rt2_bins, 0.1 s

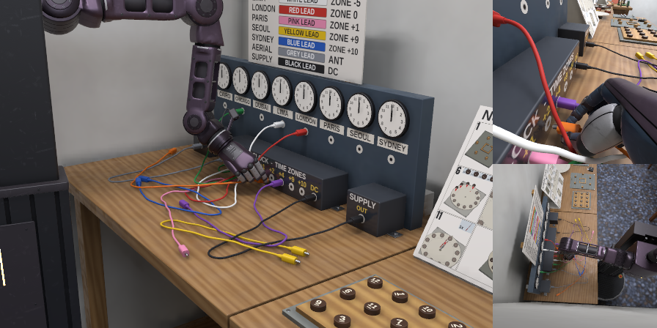R -27 -584 29, 6 -59 -80, -99 -11 0, 2, tips 11 29 104, 15 49 105, 5 38 53, -8 36 47, -18 35 43. Base. Camera -1236 -51 492, 88 -36 -31, -38 -93 0

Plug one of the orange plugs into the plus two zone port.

0 129 126 128 128 128 128 255 128 128 128 128 129 129 128 128 128 128 128 128 128 128 128 128 128 128
